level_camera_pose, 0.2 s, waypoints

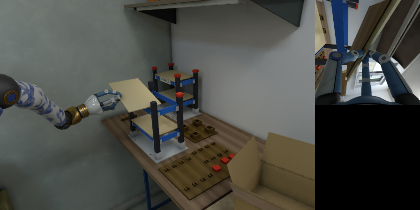R -199 338 925, 85 -20 50, 0 -93 -36, 5, tips 0 -20 142, 5 -4 146, -5 -4 146. Base. Camera 649, -3 40 92, 100 7 0
R450584481585480550500407464005t500500500i500500500m500500500 B500500500

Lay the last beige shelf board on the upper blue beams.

R459586487584478550497407463032t500518491i465487468m536486468
